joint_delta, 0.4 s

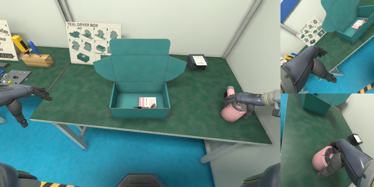R joints 75 59 -57 57 82 -86 -75, 461 -503 70, 0 0 -100, 70 71 0, 88, tips 15 -12 123, 21 90 125, 4 93 125, -13 91 121, -27 86 109. L joints 98 65 -52 122 85 -97 -2, 341 362 262, 1 0 -100, -97 26 0, 95, tips 15 8 124, 21 -102 126, 4 -102 126, -13 -101 121, -28 -101 104. Torso joints 536. Base. Head 0 50. Camera 109 0 633, 64 0 -77, 0 -100 0

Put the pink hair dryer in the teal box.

R499501500498500500500473t502542503i499480500m500489500r500492500l500503501 L499500500499499500500499t500500500i500500500m500500500r500500500l500500500 B500500500 E499500
